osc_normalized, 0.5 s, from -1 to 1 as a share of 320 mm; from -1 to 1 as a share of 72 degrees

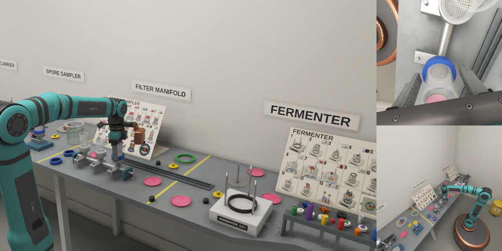R 491 211 114, 0 0 -100, 70 72 0, 70. Base. Camera -167 -1050 745, 62 72 -33, 76 -64 3

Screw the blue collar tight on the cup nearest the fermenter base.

[0.000, -0.001, -0.002, -0.001, 0.002, 0.816, -0.27, 0.000, 0.000, 0.000]
